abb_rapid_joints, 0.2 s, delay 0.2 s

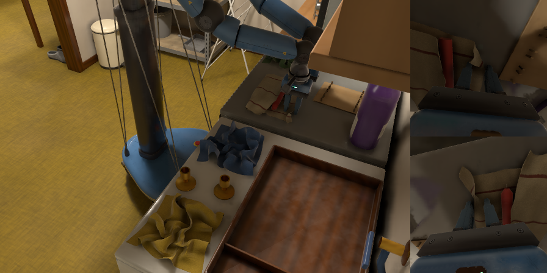R joints -13 32 49 0 -81 -76, 596 -94 863, 0 0 -100, -100 1 0, 27. L joints -20 39 37 0 -76 -70, 599 23 863, 0 0 -100, 100 -1 0, 31. Torso joints 796. Base. Camera 757 -1108 1610, -33 66 -67, 89 45 0
T_ROB_R: MoveAbsJ [-13.2,32.1,48.9,0.1,-81.2,-76.2], vmax, fine, tool0;
T_ROB_R: g_MoveTo 26.8;
T_ROB_L: MoveAbsJ [-20.3,38.7,37.0,0.2,-75.8,-70.4], vmax, fine, tool0;
T_ROB_L: g_MoveTo 31.2;
Set_torso [796.4];
Set_base [0.0,0.0,0.0];

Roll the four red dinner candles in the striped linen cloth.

T_ROB_R: MoveAbsJ [-13.3,31.4,49.7,0.1,-81.3,-76.1], vmax, fine, tool0;
T_ROB_R: g_MoveTo 20.7;
T_ROB_L: MoveAbsJ [-20.4,38.0,38.2,0.2,-76.3,-70.3], vmax, fine, tool0;
T_ROB_L: g_MoveTo 27.2;
Set_base [0.0,0.1,0.0];
